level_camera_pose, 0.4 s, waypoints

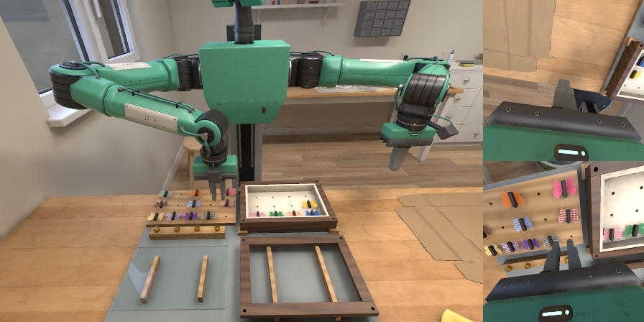R -77 430 500, 0 100 -1, 100 0 0, 14. L 417 364 535, 0 100 0, -100 0 -1, 0. Base. Camera 528, -2 53 85, 100 3 0
R481607375500600499600500500014 L604591384500600500400500499000 B500500500

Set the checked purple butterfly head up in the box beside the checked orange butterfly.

R446608372500600499600500500014
